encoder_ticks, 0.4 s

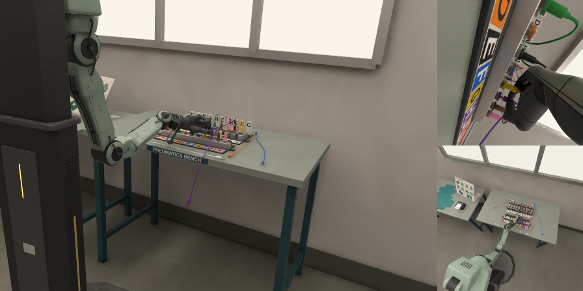R joints 9 11 96 -55 -41 -27, 687 -270 935, 17 -96 -21, 98 16 6, 0, tips 21 43 129, 25 66 132, 8 55 76, -13 51 68. Torso joints 609. Base. Camera -872 -837 1400, 90 31 -31, 34 -94 7
2154,2176,3138,1419,1579,1735,0,21,43,129,25,66,132,8,55,76,-13,51,68,609,0,0,2048

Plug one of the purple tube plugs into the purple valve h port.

2155,2173,3120,1400,1591,1757,0,26,72,111,32,38,110,8,54,76,-13,51,68,608,0,0,2048
